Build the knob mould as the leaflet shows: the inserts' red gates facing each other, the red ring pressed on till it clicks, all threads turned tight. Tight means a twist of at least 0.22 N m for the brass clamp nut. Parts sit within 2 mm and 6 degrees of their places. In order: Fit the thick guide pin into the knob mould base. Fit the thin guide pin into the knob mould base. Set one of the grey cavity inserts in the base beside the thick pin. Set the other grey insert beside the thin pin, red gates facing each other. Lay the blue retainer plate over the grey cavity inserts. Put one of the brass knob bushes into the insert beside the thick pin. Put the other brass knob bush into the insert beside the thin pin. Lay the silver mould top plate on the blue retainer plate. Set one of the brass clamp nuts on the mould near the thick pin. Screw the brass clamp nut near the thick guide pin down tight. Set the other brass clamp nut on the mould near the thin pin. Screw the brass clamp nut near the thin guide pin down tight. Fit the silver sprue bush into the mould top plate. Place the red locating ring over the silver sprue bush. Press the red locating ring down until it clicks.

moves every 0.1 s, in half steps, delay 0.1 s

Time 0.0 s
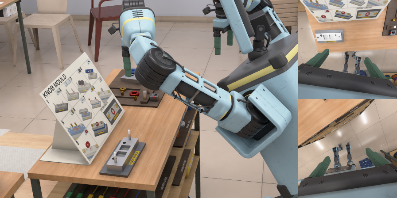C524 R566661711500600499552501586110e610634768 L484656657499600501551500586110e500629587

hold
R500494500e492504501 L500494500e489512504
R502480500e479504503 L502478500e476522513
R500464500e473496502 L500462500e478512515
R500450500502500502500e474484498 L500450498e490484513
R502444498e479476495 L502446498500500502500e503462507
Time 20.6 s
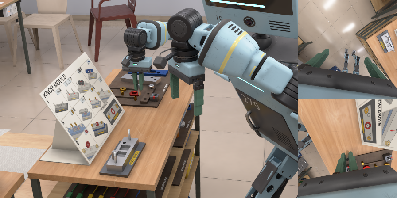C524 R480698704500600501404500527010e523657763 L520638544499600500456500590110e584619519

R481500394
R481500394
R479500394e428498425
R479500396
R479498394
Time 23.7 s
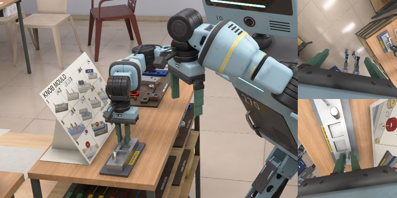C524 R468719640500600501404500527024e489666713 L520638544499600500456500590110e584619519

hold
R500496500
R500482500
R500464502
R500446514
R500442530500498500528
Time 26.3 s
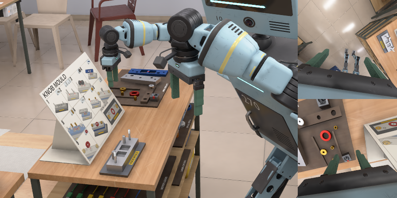C524 R449706748501600499480500402052e522659762 L520638544499600500456500590110e584620519

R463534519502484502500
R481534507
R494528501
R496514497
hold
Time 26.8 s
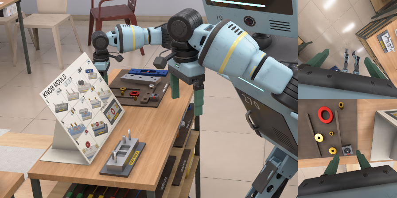C524 R442714752500600500490500400052e518660759 L520638544499600500456500590110e584619519

hold
R500500500
hold
R502500498
R513500492500504500500
R525500483500508500500
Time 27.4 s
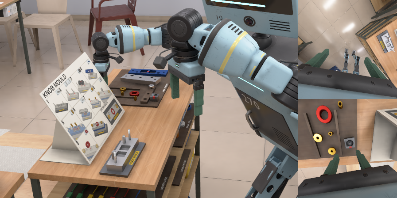C524 R443714751500600501489501401052e519660760 L520638544499600500456500590110e584619519

R527498480500510500500
R525498483500508500500
R516500488500506500500
R509502495
hold
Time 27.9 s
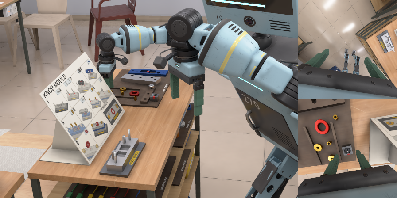C524 R448714747500600501483501402052e523659763 L520638544499600500456500590110e584619519

R502500498
hold
hold
R498510502500502500500
R498522502
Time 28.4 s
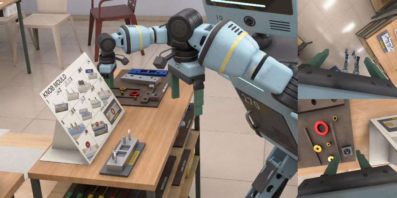C524 R448715747500600501482501402052e523659763 L520638544499600500456500590110e584619519

R500530500498502498500
R500530500
R500526500500500500500
R500520500
hold
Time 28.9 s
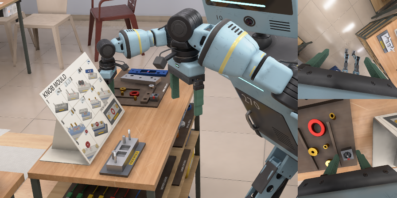C524 R448722747500600500481500402052e523660763 L520638544499600500456500590110e584619519

R500504500
hold
R500500500500500500460
R500500500500500500460
R500500500500500500460
R500500500500500500466
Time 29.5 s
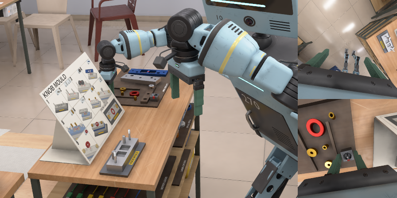C524 R448722747500600500481500402034e523660763 L520638544499600500456500590110e584619519

hold
hold
R500490500
R500474500
R500450500
R502424498
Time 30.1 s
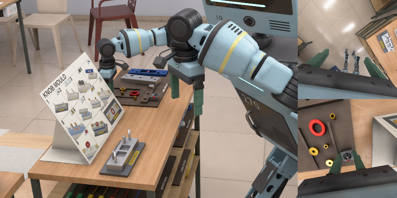C524 R448717747500600500481500402033e523659763 L520638544499600500456500590110e584619519

R508412489500504500500
R517412478500510500500
R527428470500516500500
R529448468500518500500
R527468468500518500500
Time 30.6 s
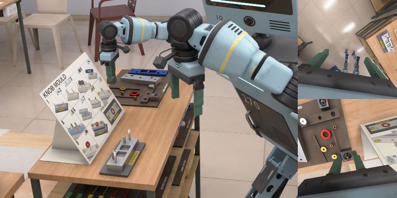C524 R453697741500600500471500404033e525657764 L520638544499600500456500590110e584619519

R523478469500516498500
R525480457500516498500
R527480439500518500500
R525484429500524500500
R517490430500532500500
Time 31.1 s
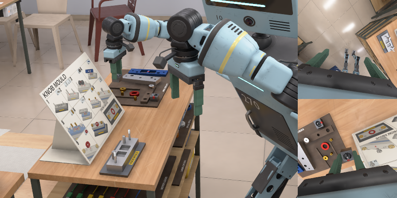C524 R460692728500600501454500411033e524656764 L520638544499600500456500590110e584619519

R511500425498536498500
R507506410498538498500e464500472 Le500500502
R507508398500538500500e455498465
R506506394500538500500e452500458
R508510394500538500500e450502454
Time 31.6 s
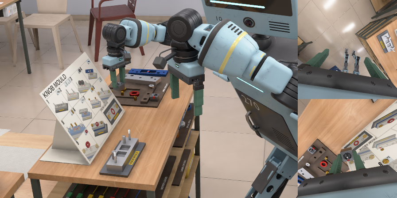C524 R462693703500600500427500432033e514657756 L520638544499600500456500590110e584619519

R506510394500538500500e447502446
R505510396500538500500e448502442
R505508396498538500500
R505508396498538500500
R506508394500538500500
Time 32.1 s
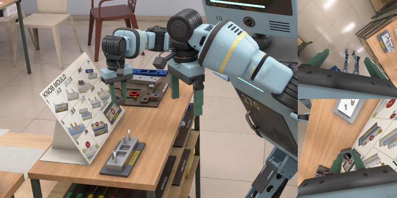C524 R463696674500600500408500461033e500658740 L520638544499600500456500590110e584619519

R506508394500538500500
R506508394500538500500e461498419
R505510396500538500500e466496416
R505508396500538500500e471500413
R507508396500538500500e475502409
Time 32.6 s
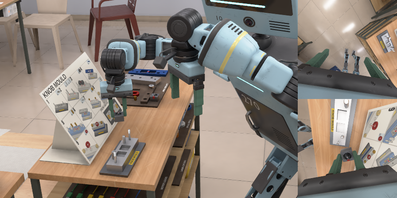C524 R464699646500600501400500496033e490658716 L520638544499600500456500590110e584619519

R506508394500538500500e482500406
R506510406498536500500
R504512430498532502500
R503528454500522502500
R501544464500510500500
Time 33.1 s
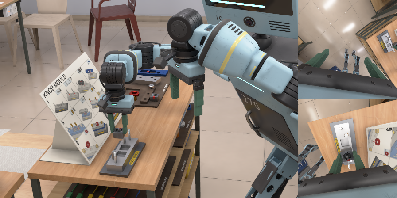C524 R465703624500600500403500526033e487659697 L520638544499600500456500590110e584619519

R502552476
R502546488
R500530498
R500516500
R500506500
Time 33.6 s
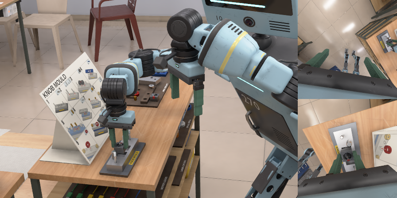C524 R466713621500600500404500527033e487665694 L520638544499600500456500590110e584619519

hold
hold
hold
R500506500
R500514500
R500518500500502500500
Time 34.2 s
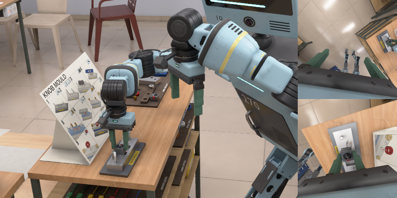C524 R466715621500600500404500527033e487666694 L520638544499600500456500590110e584619519

R500516500
R500518500
R500524500e500504502
R500524500
R498504500
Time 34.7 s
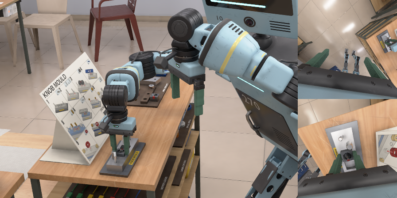C524 R466719621500600500404500527033e487667694 L520639544499600500456500590110e584619519

hold
hold
R500504500500500500513
hold
hold
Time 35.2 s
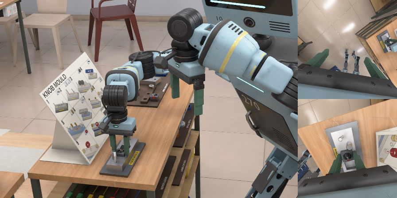C524 R466720621500600500404500527047e487667694 L520638544499600500456500590110e584619519

hold
R500496500
R500482500
R500464502
R502446510
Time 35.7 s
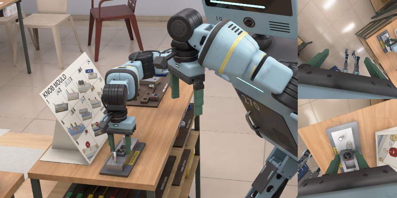C524 R466716621500600500404500527046e487665695 L520638544499600500456500590110e584619519

R507440523500500500506
R513452550
R519474578
R522490596
R525498603e521496602
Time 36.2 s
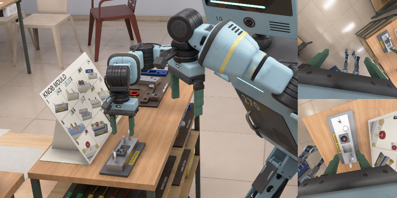C524 R470706636500600500404500528052e488662710 L520638544499600500456500590110e584619519

R527500605e529494603
R527502605500502500500e537496603
R527502605
R527502607
R525500607
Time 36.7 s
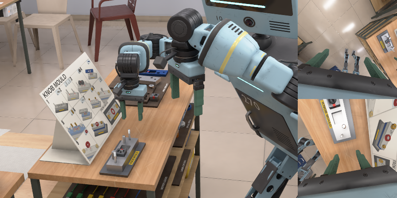C524 R477706665499600499404499528052e499661738 L520638544499600500456500590110e584619519

R525500605502502498500
R525500605
R527502605
R527500605
R527500605
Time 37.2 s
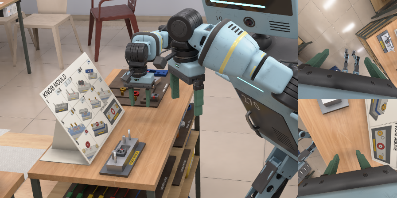C524 R484706693500600500404500529052e520659761 L520638544499600500456500590110e584619519

R525500605
R525500605500502500500
R527500605e601492543
R527502605e602492535
R525500603e597490527
